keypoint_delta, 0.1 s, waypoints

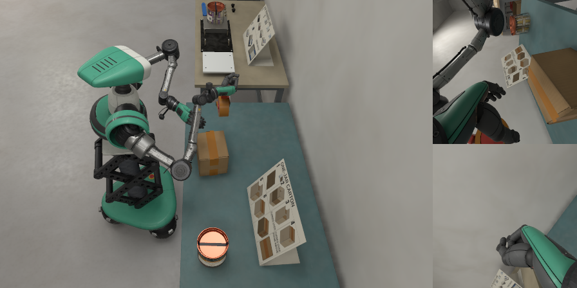R 120 905 1192, 31 -27 91, 94 25 -24, 0, tips 35 65 102, 20 42 64, 5 41 64, -10 37 60, -22 34 59. L -43 1165 1127, 87 46 17, -26 16 95, 84, tips 15 3 124, 21 -97 126, 4 -95 125, -13 -95 122, -28 -96 106. Base. Camera 2209, 3 77 64, 100 -4 0

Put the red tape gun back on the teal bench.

R500499501501501500501501500t499501499i501500500r498506492l500508487 L503498507511479504501494490t500503500i500497500m500495500r500496500l500496499 B500500500
